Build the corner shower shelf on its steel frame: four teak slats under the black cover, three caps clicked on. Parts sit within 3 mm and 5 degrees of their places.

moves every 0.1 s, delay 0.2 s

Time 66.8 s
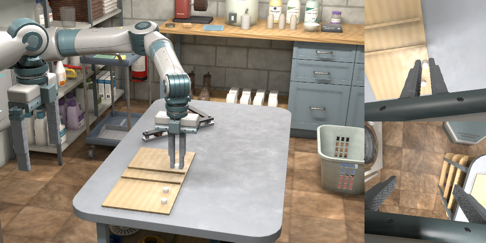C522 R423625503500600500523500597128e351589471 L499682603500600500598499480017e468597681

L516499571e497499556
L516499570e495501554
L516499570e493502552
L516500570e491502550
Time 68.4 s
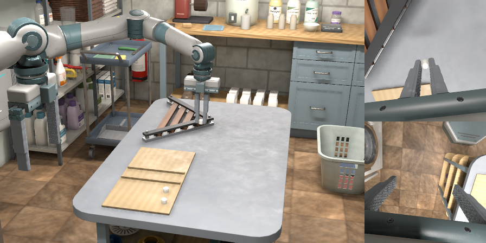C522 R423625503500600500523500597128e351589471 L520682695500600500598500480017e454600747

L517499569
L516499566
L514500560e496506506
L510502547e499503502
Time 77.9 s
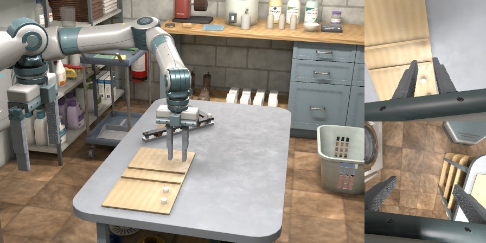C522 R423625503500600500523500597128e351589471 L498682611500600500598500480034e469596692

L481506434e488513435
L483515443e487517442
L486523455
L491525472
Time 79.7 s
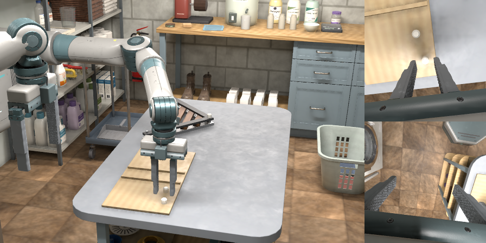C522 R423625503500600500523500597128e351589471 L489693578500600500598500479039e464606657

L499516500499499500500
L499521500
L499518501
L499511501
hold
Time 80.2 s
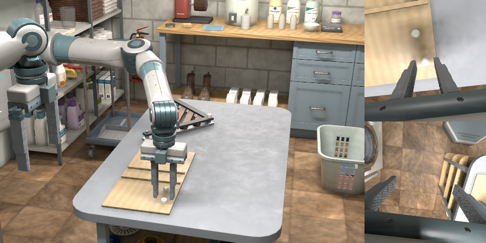C522 R423625503500600500523500597128e351589471 L489697578500600500598500480039e464609657

hold
hold
L499499501500500500461
hold
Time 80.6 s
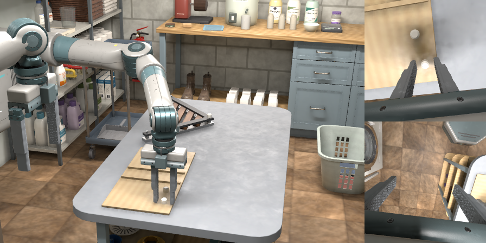C522 R423625503500600500523500597128e351589471 L489700578500600500598500480039e464611657

hold
hold
L499497502
L499486502
L499473504e500481502
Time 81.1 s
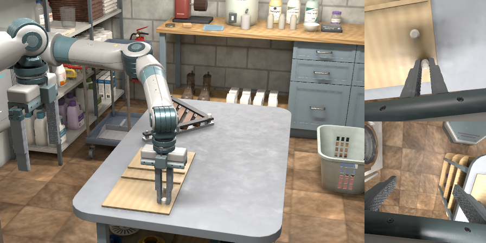C522 R423625503500600500523500597128e351589471 L489700578500600500598500480017e464611657

L497459514e504472514
L494454528e507466529
L492460546
L489472558
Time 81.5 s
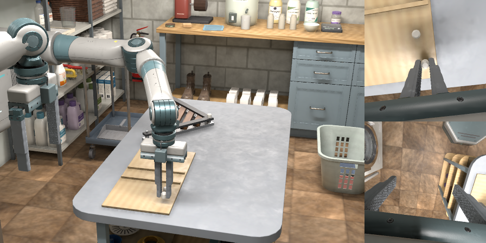C522 R423625503500600500523500597128e351588471 L489691579500600500598500480017e465602662

L488485566
L487493569e507488565
L487498570e504491563
L487500570e500491565
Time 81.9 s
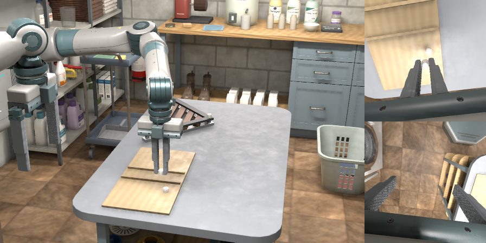C522 R423625503500600500523500597128e351588471 L486682595501600499598499480017e468596677

L487500570
L487500570
L487500570
L487499570
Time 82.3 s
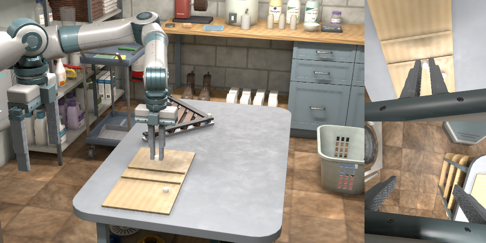C522 R423625503500600500523500597128e351589471 L481682617501600499598499480017e468593700

L487499570e484498564
L487499570e480497564
L487500569
L487500569
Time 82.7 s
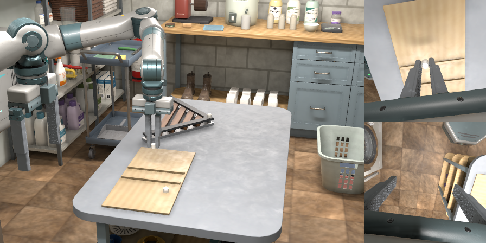C522 R423625503500600500523500597128e351589471 L477682640500600499598500480017e464592722

L488500569
L487499569
L487499569e462505559
L487499568
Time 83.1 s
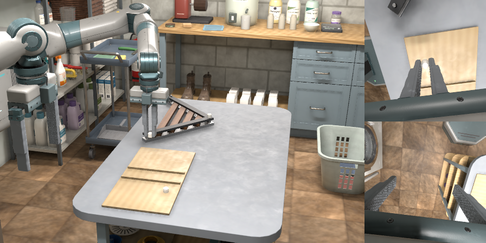C522 R423625503500600500523500597128e351589471 L473682663500600499598500480017e454593744

L488500562
L490501553
L493505536
L496509520
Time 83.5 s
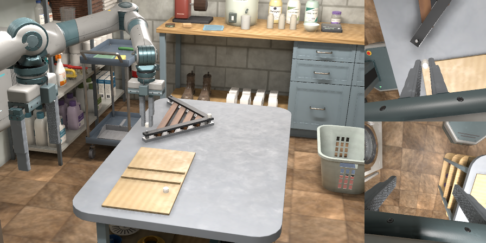C522 R423625503500600500523500597128e351589471 L468682685500600499598500480017e440595764

L498508507
hold
L499501500
hold
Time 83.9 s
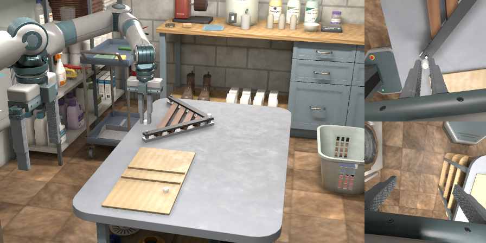C522 R423625504500600500523500597128e351589471 L467685695500600500598500480017e434598771

hold
hold
hold
L500499500
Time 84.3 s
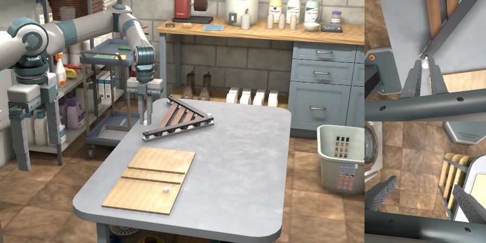C522 R423625503500600500523500597128e351589471 L466685695500600500598500480017e434598771

hold
hold
L499500500
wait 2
L500503501
L501507503500501499500
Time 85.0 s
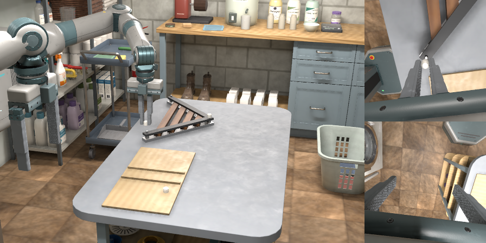C522 R423625503500600500523500597128e351589471 L467685694500600500598500480017e434598771

L501511503
L500512502
L500511501
L499509500
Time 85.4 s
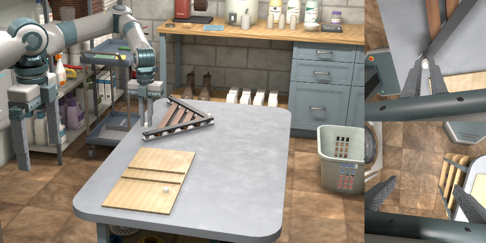C522 R423625503500600500523500597128e351589471 L467688695500600500598500479017e434599771

L499508500
L499507500
L499507500
L499506501
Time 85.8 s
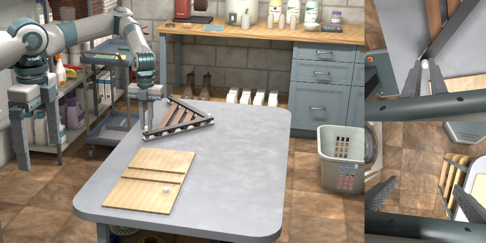C522 R423625503500600500523500597128e351589471 L467691695501600500598499479017e434601771

hold
hold
hold
hold
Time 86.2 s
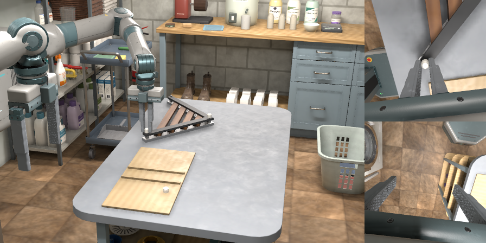C522 R423625503500600500523500597128e351589471 L467693695501600500598499479017e435602770

L498499500500500500510
L498499500500500500508
L499499500
hold
L500496501e502495497
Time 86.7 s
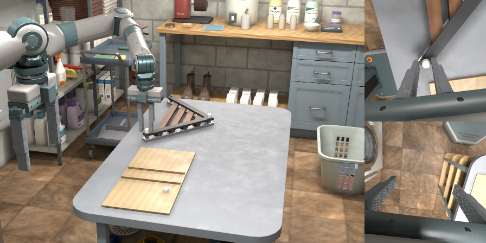C522 R423625503500600500523500597128e351589471 L467693695501600500598499479025e435602770

L500489501
L499485501
L499486500
L499492500500500500493
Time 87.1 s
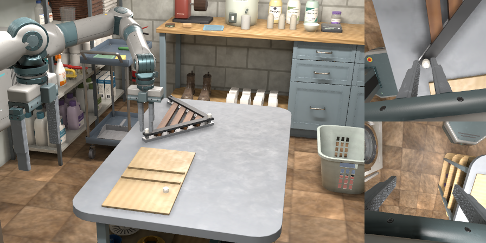C522 R423625503500600500523500597128e351588471 L467692695501600500598499479025e435601770

L499497500
L500502501500500500481
L499504501
L499507501
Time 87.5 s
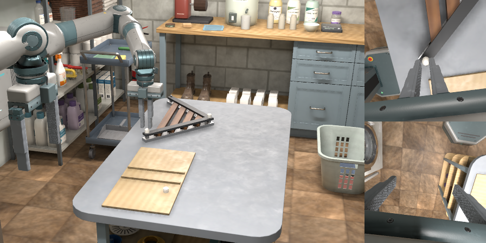C522 R423625503500600500523500597128e351588471 L467689695501600500598499479018e434599771

L499510501
L499513500
L499516500
L499518501
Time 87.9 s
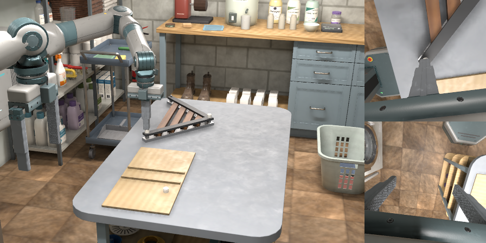C522 R423625503500600500523500597128e351588471 L467690695501600500598499479000e434600771

hold
L499518501
hold
hold
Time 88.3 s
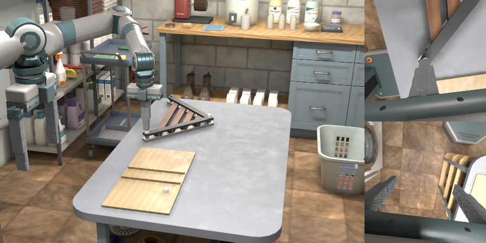C522 R422625503500600500523500597128e351588471 L467691695502600500598498479000e435601770

L499508501
L499498500499500501510
L500487498499500501506
L501476491499500500509
L504472473e518482478
